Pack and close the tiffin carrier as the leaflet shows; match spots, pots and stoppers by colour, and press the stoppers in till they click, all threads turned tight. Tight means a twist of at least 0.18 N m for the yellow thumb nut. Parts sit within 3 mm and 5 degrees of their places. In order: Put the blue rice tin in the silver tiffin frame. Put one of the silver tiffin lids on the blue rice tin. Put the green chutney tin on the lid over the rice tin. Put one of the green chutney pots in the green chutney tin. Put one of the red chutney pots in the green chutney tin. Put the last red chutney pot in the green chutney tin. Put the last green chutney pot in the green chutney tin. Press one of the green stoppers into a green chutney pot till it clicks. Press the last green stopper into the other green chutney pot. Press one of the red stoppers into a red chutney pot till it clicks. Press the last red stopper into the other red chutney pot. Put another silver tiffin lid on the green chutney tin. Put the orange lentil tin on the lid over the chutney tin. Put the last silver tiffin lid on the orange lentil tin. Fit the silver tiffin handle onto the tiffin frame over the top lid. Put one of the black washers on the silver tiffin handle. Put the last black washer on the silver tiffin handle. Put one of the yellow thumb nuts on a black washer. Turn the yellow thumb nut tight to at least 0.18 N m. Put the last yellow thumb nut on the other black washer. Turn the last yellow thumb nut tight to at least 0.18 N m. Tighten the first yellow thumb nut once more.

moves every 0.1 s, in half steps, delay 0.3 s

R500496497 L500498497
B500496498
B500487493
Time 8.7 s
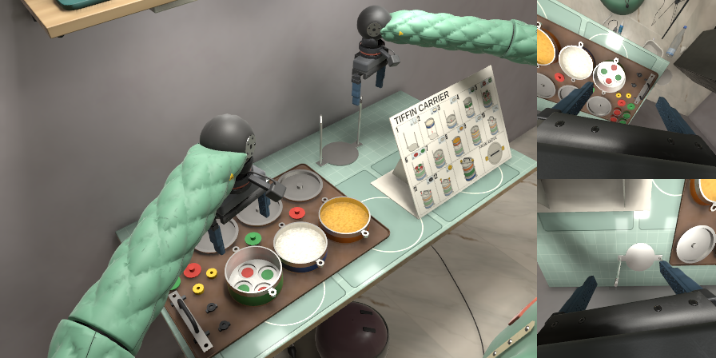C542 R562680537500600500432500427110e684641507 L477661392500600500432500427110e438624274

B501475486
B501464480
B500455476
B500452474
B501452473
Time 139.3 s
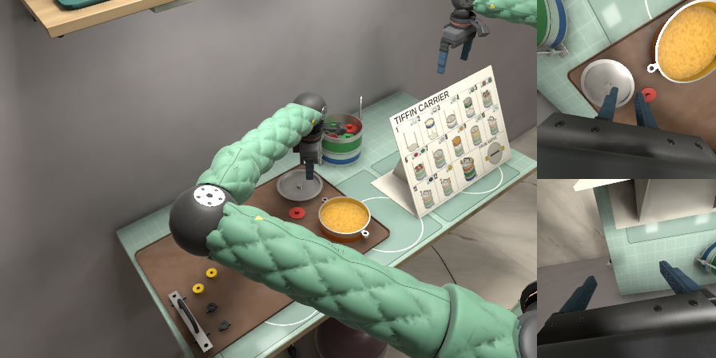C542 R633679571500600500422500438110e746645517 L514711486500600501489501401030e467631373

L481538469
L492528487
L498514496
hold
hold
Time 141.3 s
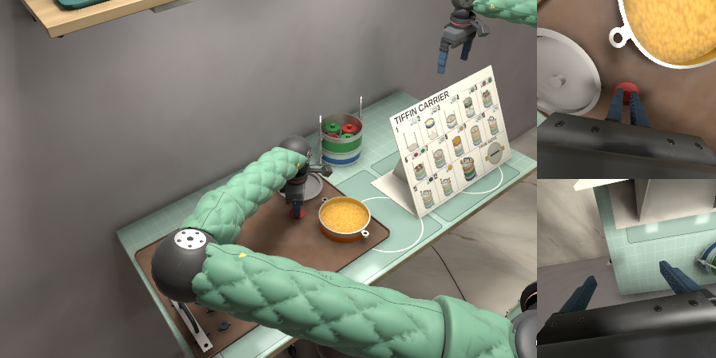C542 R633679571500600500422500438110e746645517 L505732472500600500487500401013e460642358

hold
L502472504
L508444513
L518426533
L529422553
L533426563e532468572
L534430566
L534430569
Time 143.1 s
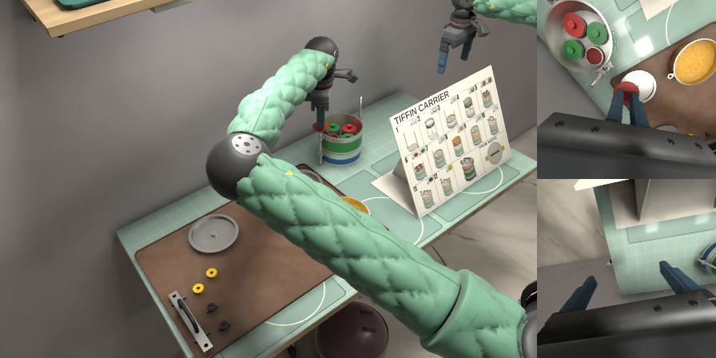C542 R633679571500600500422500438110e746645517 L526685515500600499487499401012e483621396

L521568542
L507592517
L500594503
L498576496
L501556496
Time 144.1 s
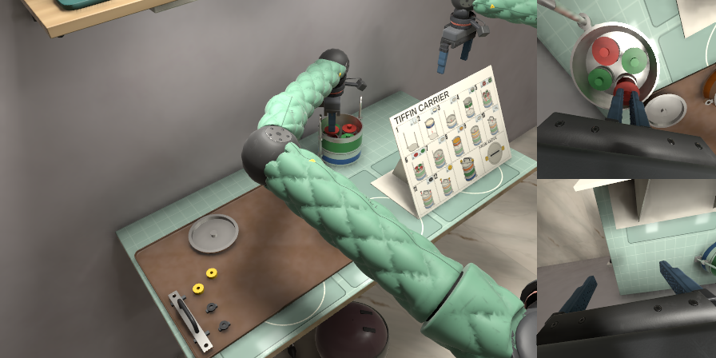C542 R633679571500600500422500438110e746644517 L536707535500600500487500401012e494634415

hold
L500510497e513512517
L498522496
L498520496
L498516496
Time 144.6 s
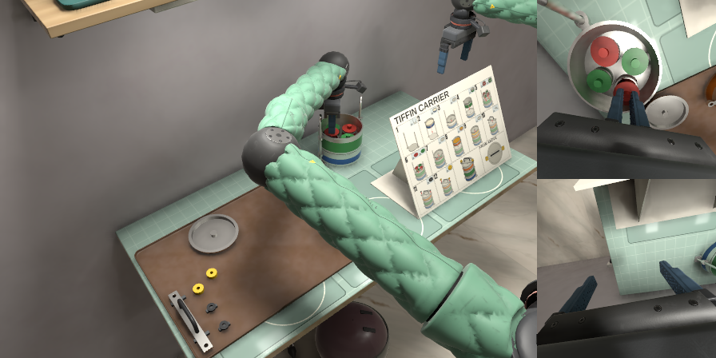C542 R633679571500600500422500438110e746644517 L536708535500600500487500401012e494635415

L500512497
L500512497
L500516497
L500522497
hold
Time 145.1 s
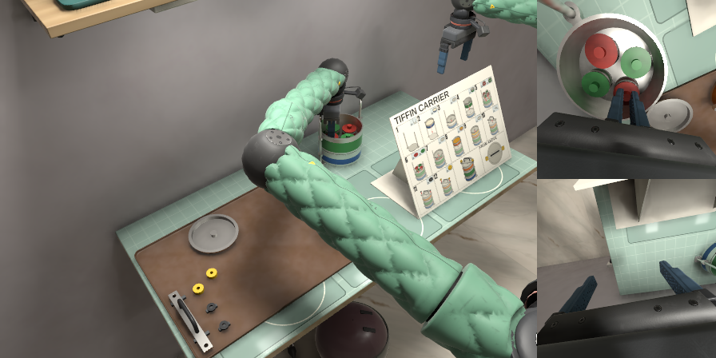C542 R633679571500600500422500438110e746644517 L535714535500600500487500401012e494637416

L500522497
hold
hold
L500506497
L500498497500500500510
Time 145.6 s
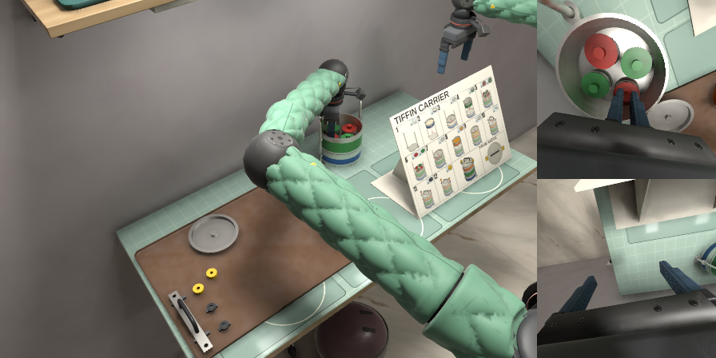C542 R633679571500600500422500438110e746644517 L535714535500600500487500401013e494638416

L500496497
L501490496
L501466496
L501440496
L501416496
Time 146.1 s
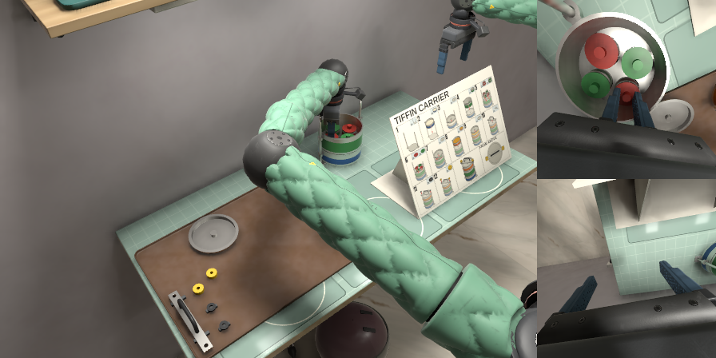C542 R633679571500600500422500438110e746645517 L535714535500600500487500401022e494638416

L499400494
L489396487500504500500e513460499
L478406476500506500500
L454438457500512500500
L433474439500518500500
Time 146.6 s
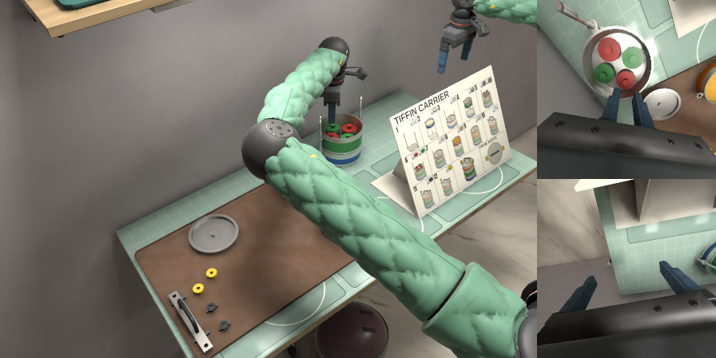C542 R633679571500600500422500438110e746644517 L535698535500600500487500401022e494630414

L420500430500520500500
L423514429498520499512e453520446
L426522432498520499500e456524448
L426526432500520500500e455528446
L426530432500520500500e458528445
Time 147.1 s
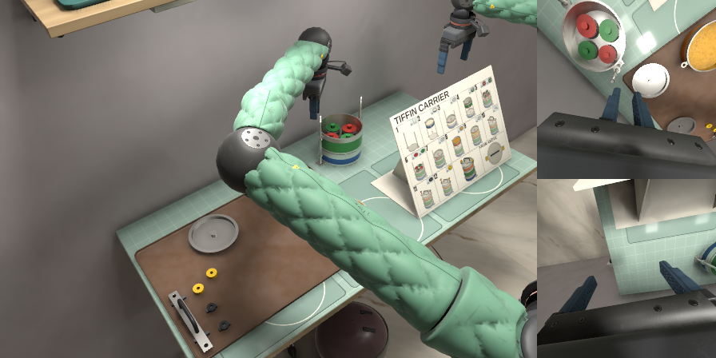C542 R633679571500600500422500438110e746644517 L519685521500600500473500404022e485624400

L426530432500520500500
L428528433500520500500
L423528432500520500500
L426528432500520500500
L426530432499520502500e473528446
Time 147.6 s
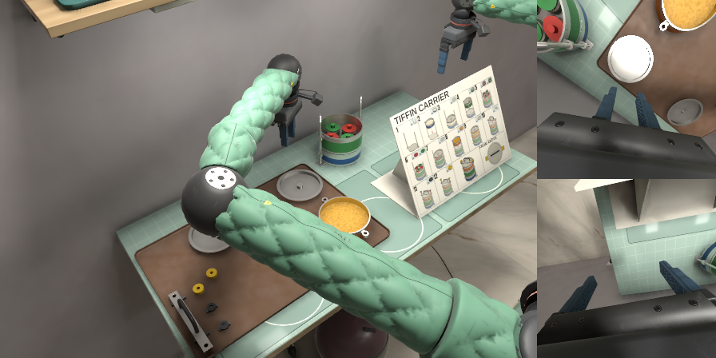C542 R633679571500600500422500438110e746645517 L499693502500600500455500411034e471628380

L426530432499520502500e477522449
L423528432500520500500
L426530432500518500500
L426530432500518500500
L428528433500520500500e485526449
